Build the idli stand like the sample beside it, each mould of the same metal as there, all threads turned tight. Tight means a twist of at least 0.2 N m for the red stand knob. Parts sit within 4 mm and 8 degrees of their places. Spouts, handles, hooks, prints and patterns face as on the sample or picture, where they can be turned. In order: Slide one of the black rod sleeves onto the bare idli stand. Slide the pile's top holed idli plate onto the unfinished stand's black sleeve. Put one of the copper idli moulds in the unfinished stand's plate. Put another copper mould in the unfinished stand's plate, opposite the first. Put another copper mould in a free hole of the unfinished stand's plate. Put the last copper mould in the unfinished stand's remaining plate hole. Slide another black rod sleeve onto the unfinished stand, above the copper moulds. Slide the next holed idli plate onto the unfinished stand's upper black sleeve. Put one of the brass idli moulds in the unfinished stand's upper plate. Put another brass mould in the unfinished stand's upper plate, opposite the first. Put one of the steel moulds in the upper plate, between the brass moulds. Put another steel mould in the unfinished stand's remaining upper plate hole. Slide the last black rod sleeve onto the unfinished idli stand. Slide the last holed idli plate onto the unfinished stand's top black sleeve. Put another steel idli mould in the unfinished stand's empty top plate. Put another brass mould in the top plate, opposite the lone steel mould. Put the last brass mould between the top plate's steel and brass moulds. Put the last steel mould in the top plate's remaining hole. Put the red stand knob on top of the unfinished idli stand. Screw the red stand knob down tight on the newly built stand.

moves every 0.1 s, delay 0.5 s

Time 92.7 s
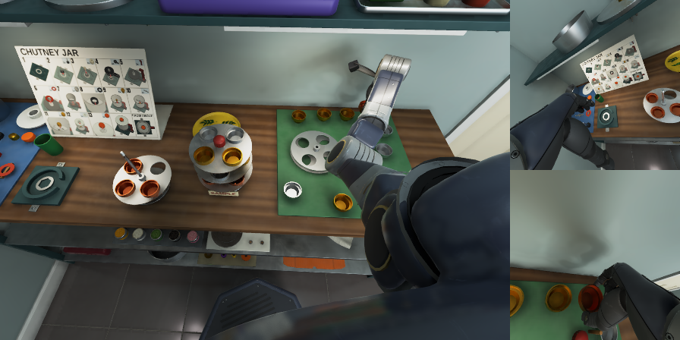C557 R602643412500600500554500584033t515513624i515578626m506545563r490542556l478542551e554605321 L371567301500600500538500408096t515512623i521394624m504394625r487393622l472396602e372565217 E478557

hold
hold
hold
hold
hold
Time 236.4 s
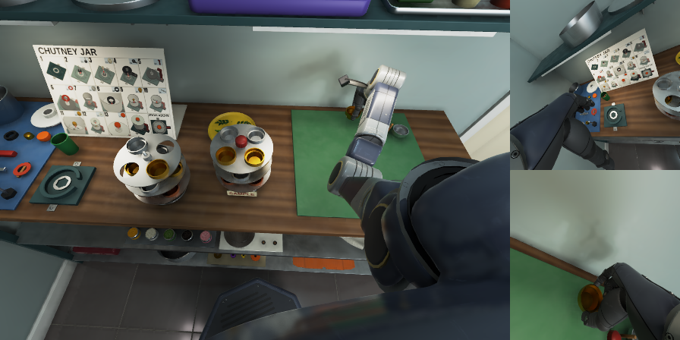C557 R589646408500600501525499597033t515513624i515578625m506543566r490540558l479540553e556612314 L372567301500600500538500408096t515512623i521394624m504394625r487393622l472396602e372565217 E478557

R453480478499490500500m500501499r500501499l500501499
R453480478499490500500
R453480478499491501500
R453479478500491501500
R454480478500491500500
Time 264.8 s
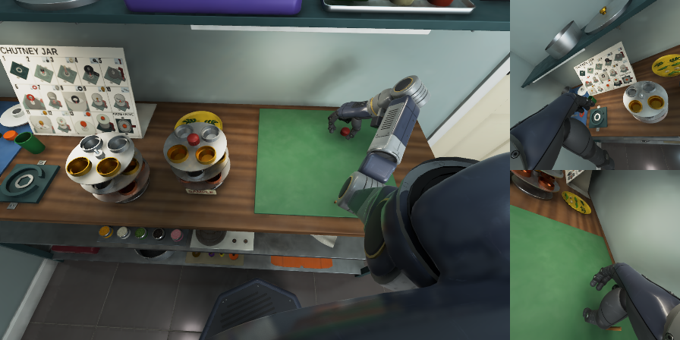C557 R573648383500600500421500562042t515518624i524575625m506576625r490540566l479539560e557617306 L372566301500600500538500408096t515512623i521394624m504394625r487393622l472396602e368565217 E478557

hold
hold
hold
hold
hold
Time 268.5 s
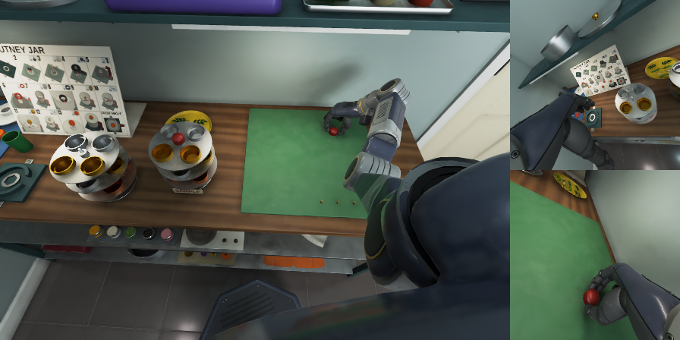C557 R574659396500600500421500562025t515526624i524567625m506567625r490540564l479539558e564609314 L372567301500600500538500408096t515512623i521394624m504394625r487393622l472396602e372565217 E478557

R499491474r500501497l500501498
R499496480
R500501488
R500503494r500501498l500501498
R500501497
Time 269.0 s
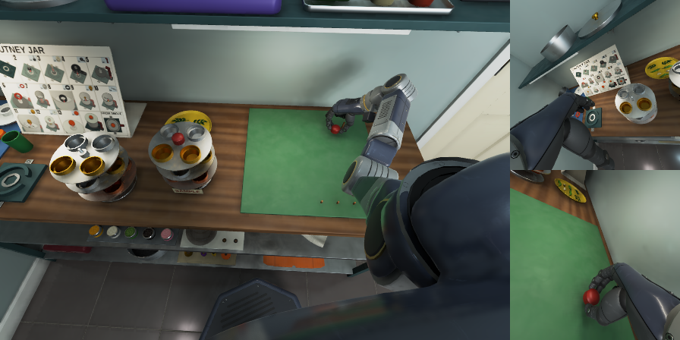C557 R574653392500600500421500562025t515527624i524567625m506567625r490540560l479540554e563612312 L372567301500600500538500408096t515512623i521394624m504394625r487393622l472396602e372565217 E478557

hold
hold
hold
hold
R501500499
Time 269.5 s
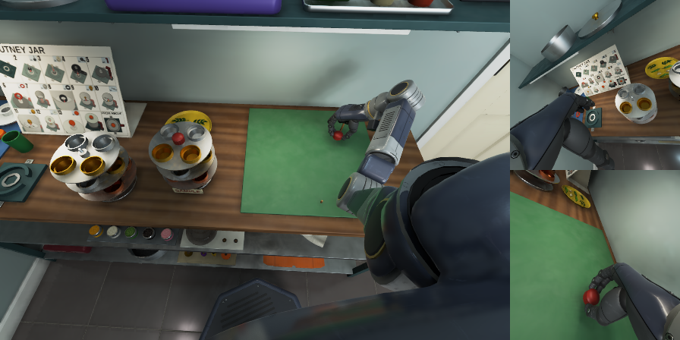C557 R573651384500600500421500562025t515527624i524567625m506567625r490541557l478541552e561618306 L372567301500600500538500408096t515512623i521394624m504394625r487393622l472396602e372565217 E478557

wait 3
B502503500
B506513500
B512526500
B518539501
R494497499 B523547501
B525551501
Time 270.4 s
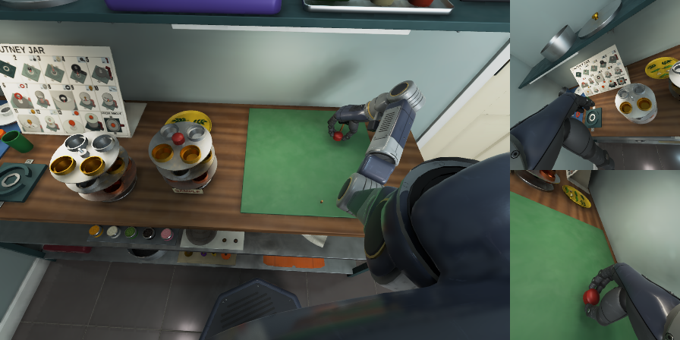C557 R573652383500600500421500562025t515527624i524567625m506567625r490542556l478542551e561618306 L372567301500600500538500408096t515512623i521394624m504394625r487393622l472396602e372565217 E478557

B525551501
B523547501
B518538501
B512526501
B506512500
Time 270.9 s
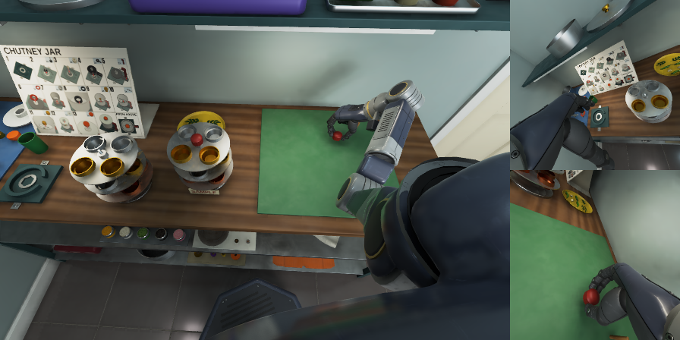C557 R572652384500600500421500562025t515527624i524566625m506567625r490542556l478542551e560618306 L371567301500600500538500408096t515512623i521394624m504394625r487393622l472396602e371565217 E477557

hold
hold
hold
hold
hold
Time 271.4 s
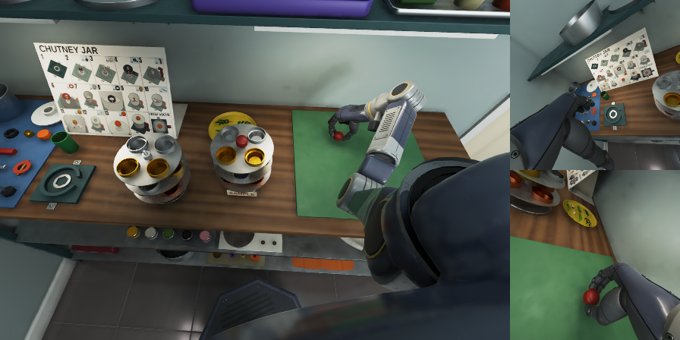C557 R575651383501600500421500562025t515527624i524567625m506567625r490542556l478542551e563618305 L373567301501600500538500408096t515512623i521394624m504394625r487393622l472396602e375565217 E478557

hold
hold
hold
R499491498
R495480496
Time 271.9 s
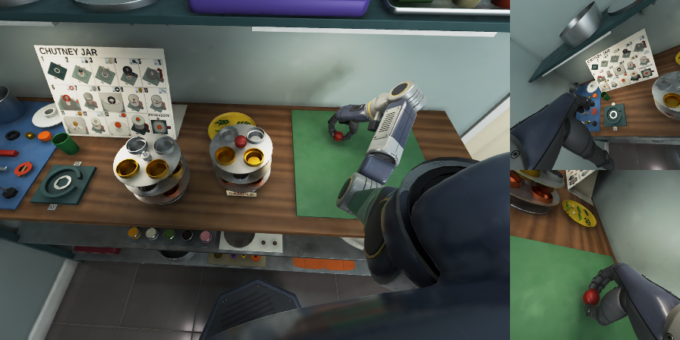C557 R573652384500600500421500562025t515527624i524567625m506567625r490542556l478542551e560618306 L372566301500600500538500408096t515512623i521394624m504394625r487393622l472396602e371565217 E478557

R486473493501499500500
R477471488501498501500
R467471483500498501500
R461471481501497502500
R457472480501496502500
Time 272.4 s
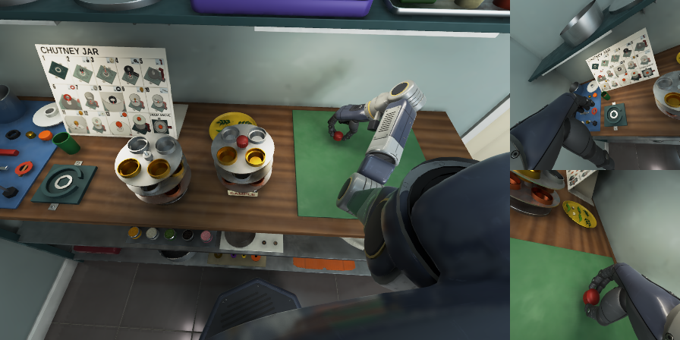C557 R573650383500600500421500562025t515527624i524567625m506567625r490542556l478542551e561618306 L372567301500600500538500408096t515512623i521394624m504394625r487393622l472396602e372565217 E478557

R456473481501495503500
R454475483501494503500
R453477484501494504500
R452478486502493504500
R452479487502492504500
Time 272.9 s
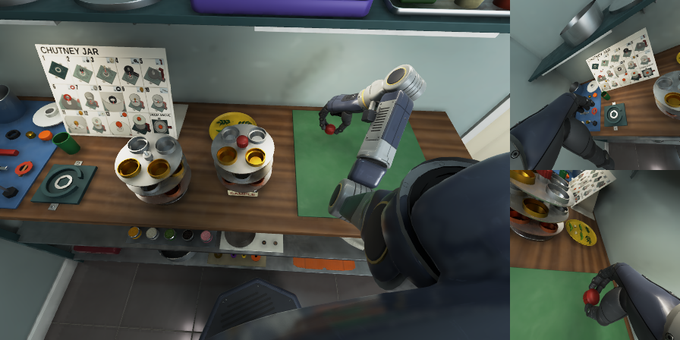C557 R559635377499600502419498559025t515527624i524567625m506567625r490542556l478542551e556621303 L372567301500600500538500408096t515512623i521394624m504394625r487393622l472396602e372565217 E478557

R451479489501491504500
R451479491501491504500
R451480491502490504500
R450482490501489503500
R450485488500488502500
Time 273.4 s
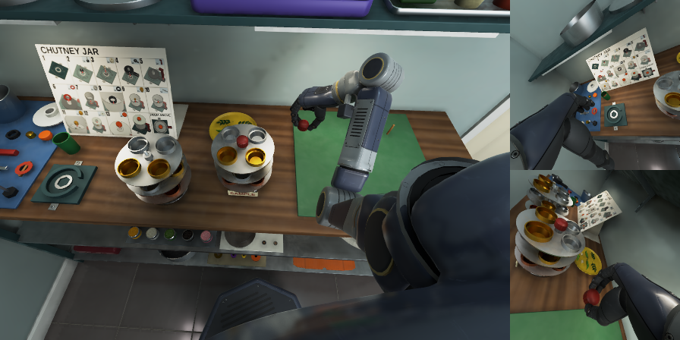C557 R533622368493600505414492550025t515527624i524566625m506567625r490542556l478542551e548623301 L372567301500600500538500408096t515512623i521394624m504394625r487393622l472396602e373565217 E478557

R449488486500487501500
R449491484500486501500
R449494483500485500500
R449497482500485499500
R449499482500485498500
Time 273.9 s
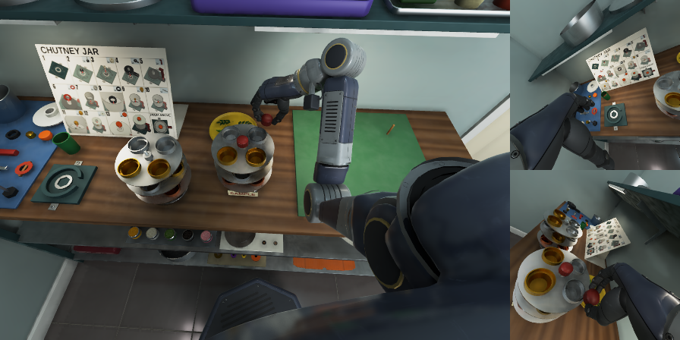C557 R506611363486599505407485533025t515527624i524566625m506567625r490542556l478542551e541621305 L372567301500600500538500408096t515512623i521394624m504394625r487393622l472396602e373565217 E478557

R449500482500484498500
R449500482501483498500
R450499483501482497500
R452498485501482497500
R457496487501482497500
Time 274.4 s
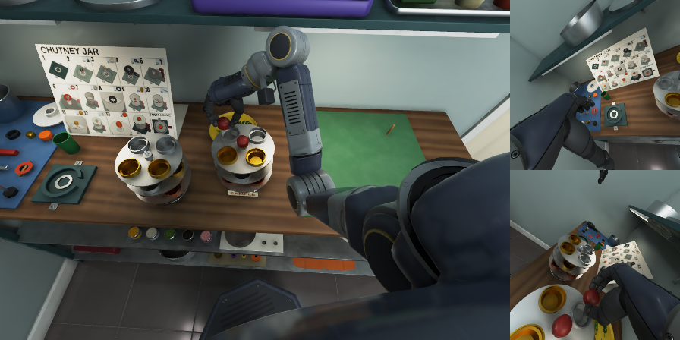C557 R477607354486599501401486507025t515527624i524566625m506567625r490542556l478542551e531616309 L372567301500600500538500408096t515512623i521394624m504394625r487393622l472396602e373565217 E478557

R462494488502482497500
R469493490502483498500
R475494492501485498500
R481497493501488498500
R486500494502490499500
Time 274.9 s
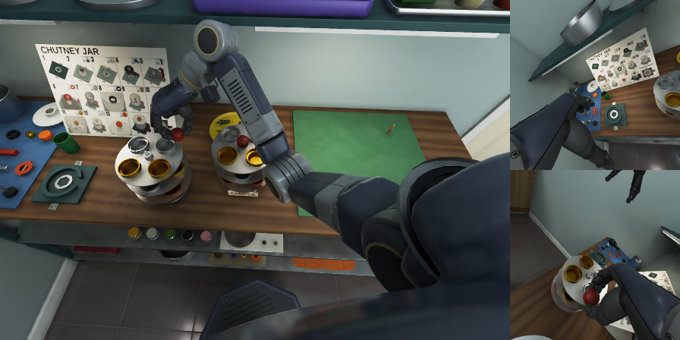C557 R449607345493600498404493474025t515527624i524566625m506567625r490542556l478542551e517606314 L372567301500600500538500408096t515512623i521394624m504394625r487393622l472396602e373565217 E478557

R491504496501493500500
R495508498500496500500
R499508499
R501505499
R502502499501500500500
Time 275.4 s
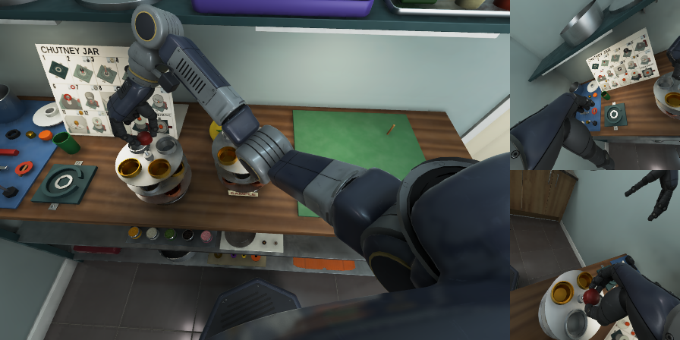C557 R432605340499600499415499447025t515527624i524566625m506567625r490542556l478542551e505592317 L372567301500600500538500408096t515512623i521394624m504394625r487393622l472396602e373565217 E478557

hold
hold
hold
hold
hold
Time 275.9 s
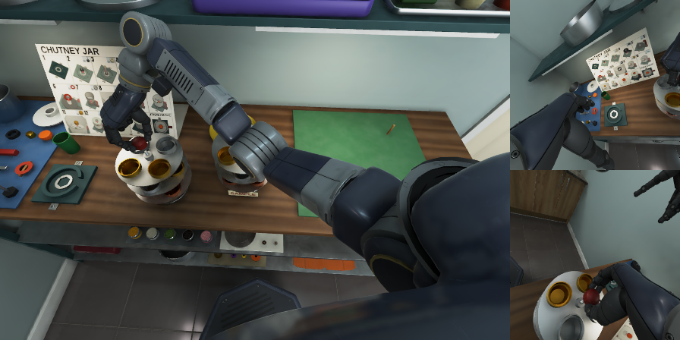C557 R429608339500600500420500440025t515527624i524566625m506567625r490542556l478542551e503590317 L372567301500600500538500408096t515512623i521394624m504394625r487393622l472396602e373565217 E478557

hold
R502507500
R502515501
R502516501
R502511500
R502508499
R501506499
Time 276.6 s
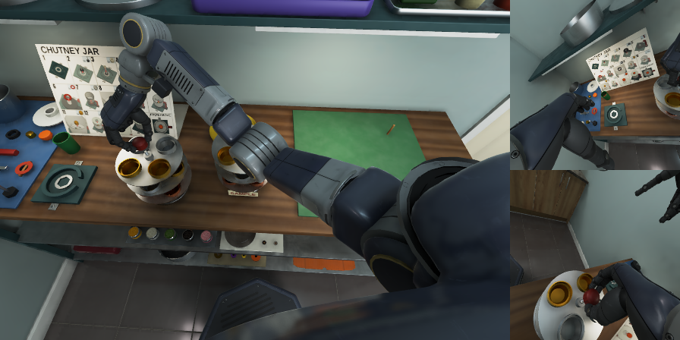C557 R429609339500600500420500440025t515527624i524566625m506567625r490542556l478542551e503590317 L372567301500600500538500408096t515512623i521394624m504394625r487393622l472396602e373565217 E478557

hold
hold
hold
R501498499
R502490499
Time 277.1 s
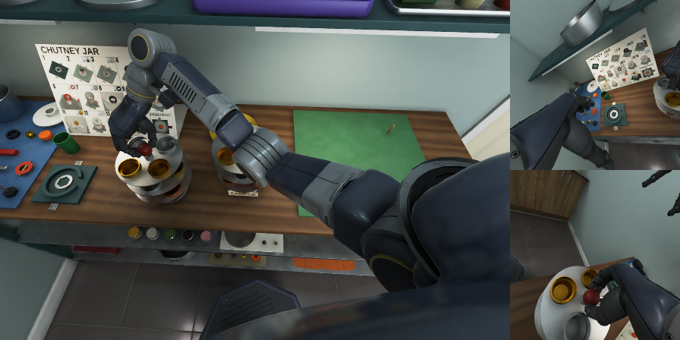C557 R429615340500600500420500440025t515526624i524566625m506566625r490542556l478542551e504593316 L372567301500600500538500408096t515512623i521394624m504394625r487393622l472396602e373565217 E478557

R502483499
R503483499
R502487499
R501492499
R501497499
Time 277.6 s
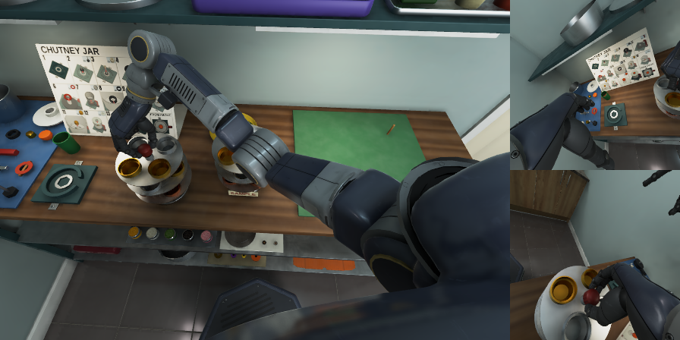C557 R429615340500600500420500440025t515526624i524566625m506566625r490542556l478542551e504593316 L372567301500600500538500408096t515512623i521394624m504394625r487393622l472396602e373565217 E478557

hold
hold
R502499499
R502500499
R501507499
